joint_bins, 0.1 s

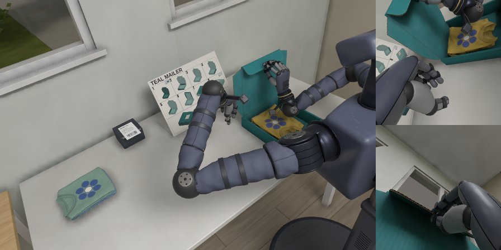R joints 77 25 -108 105 -78 -99 113, 548 -19 299, 92 16 37, -36 -7 93, 0, tips 15 40 124, 20 54 126, 4 54 125, -13 54 122, -27 52 109. L joints 58 72 -33 125 98 -79 -2, 418 244 212, 0 0 -100, -61 79 0, 26, tips 15 -26 125, 21 -68 125, 4 -68 125, -13 -67 122, -27 -69 109. Torso joints 614. Base. Camera -322 664 902, 74 -24 -63, -41 -90 -14

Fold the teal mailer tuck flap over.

124 128 132 124 123 131 130 0 128 128 128 128 128 128 128 128 128 128 128 128 128 128 128 128 128 128 128 128 128 128 69 128 128 128 128 128 128 128 128 128 128 128 128 128 128 128 128 128 128 128
